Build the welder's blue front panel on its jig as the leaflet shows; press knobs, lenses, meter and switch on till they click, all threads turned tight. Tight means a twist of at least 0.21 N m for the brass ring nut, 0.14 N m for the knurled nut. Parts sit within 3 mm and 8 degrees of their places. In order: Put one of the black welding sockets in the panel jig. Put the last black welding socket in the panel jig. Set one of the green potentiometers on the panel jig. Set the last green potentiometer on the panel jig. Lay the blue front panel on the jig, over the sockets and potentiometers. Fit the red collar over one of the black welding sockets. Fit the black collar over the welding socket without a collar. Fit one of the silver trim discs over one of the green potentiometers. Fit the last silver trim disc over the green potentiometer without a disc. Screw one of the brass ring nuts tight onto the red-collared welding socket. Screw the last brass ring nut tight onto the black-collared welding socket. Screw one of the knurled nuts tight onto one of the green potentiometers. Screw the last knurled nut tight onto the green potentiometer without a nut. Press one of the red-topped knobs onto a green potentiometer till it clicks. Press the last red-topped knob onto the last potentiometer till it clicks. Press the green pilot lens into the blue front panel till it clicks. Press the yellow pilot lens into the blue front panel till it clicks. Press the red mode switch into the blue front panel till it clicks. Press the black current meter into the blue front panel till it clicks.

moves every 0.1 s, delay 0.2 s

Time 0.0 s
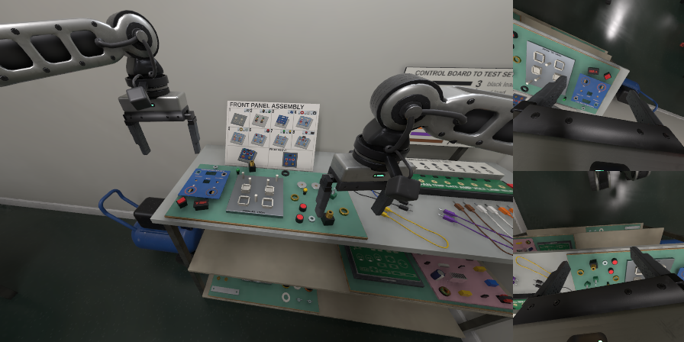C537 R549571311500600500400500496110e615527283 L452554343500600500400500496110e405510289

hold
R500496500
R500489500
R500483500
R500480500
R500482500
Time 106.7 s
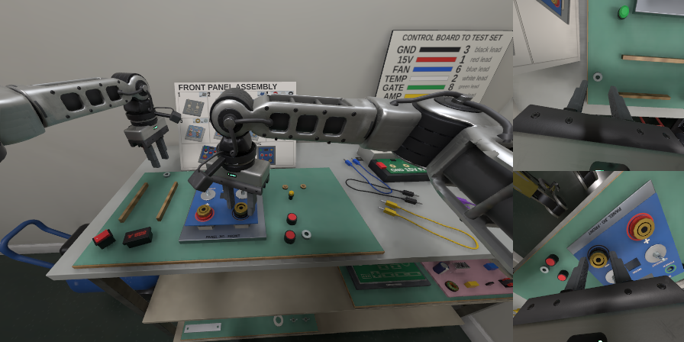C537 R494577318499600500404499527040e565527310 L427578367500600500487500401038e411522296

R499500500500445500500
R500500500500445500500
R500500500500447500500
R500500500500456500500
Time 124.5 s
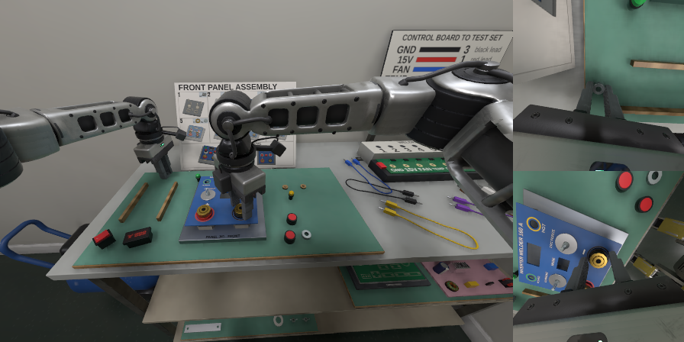C537 R494578318500600500560500420039e565518308 L427591367500600500488500401020e411528297

R513490498500478500500 L517482487500471500500
R519493496499468500500 L522483483500463500500
R523495495499462500500 L524484481500459500500e494482493
R524497495500459500500 L524486481500457500500
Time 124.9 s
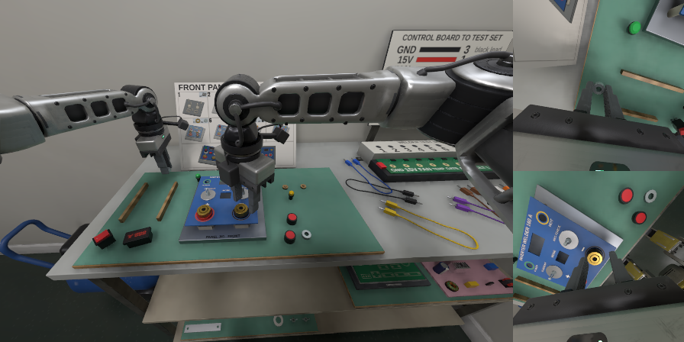C537 R497572317500600500577500436039e568516308 L432583363500600500518500402020e409523295

R524499495500458500500 L524487481499457500500
R524500496500458499500 L524488481499456500500
R524501496500458500500 L524489481500456500500
R525502495500458500500 L525490481500456500500
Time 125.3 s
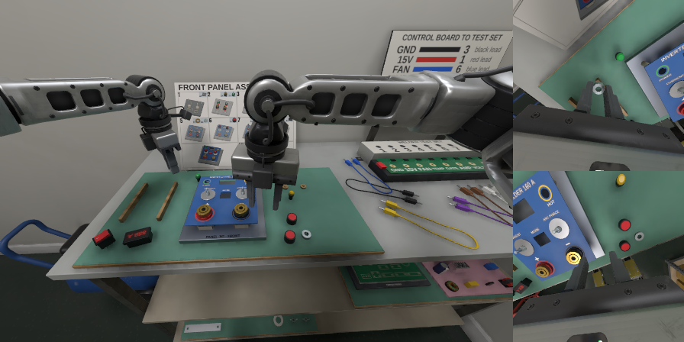C537 R507571315500600500600500491039e578518306 L442577355500600500572500431020e407517293

R525503495500458500500 L524491481500456500500e504484497
R524503495500458500500 L524492482500457500500
R524504495500459500500 L525492481500457500500
R523505496500460499500 L525493481500456499500
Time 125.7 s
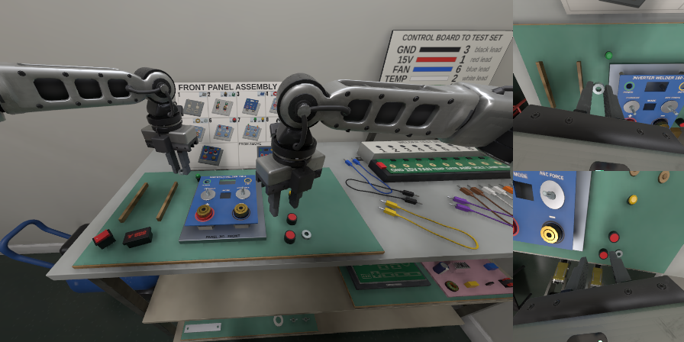C537 R518572313500600500586500551039e588521303 L452573347499600500599501488020e408511291

R522507496500461499500 L524494481500456499500
R519508496500467500500 L523496482499458500500
R515508497500474500500 L523497483499460500500e512485499
R510508498500482500500e508502494 L520499485500465500500
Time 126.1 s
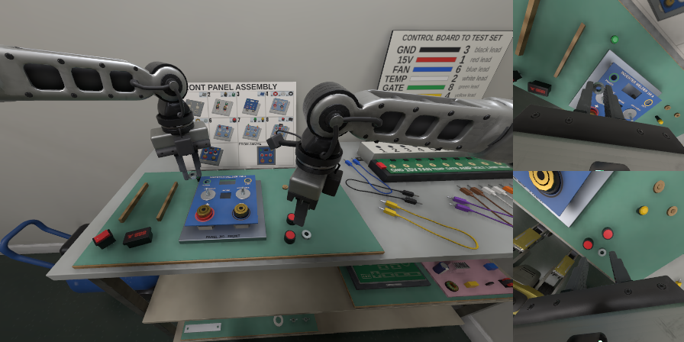C537 R528574311500600500544500590039e597525298 L463570339500600500587500550020e410505290

R506507499500490500500 L515502487500471500500
R503504500500496500500 L510505492500481500500
L506506496500489500500
L502504498
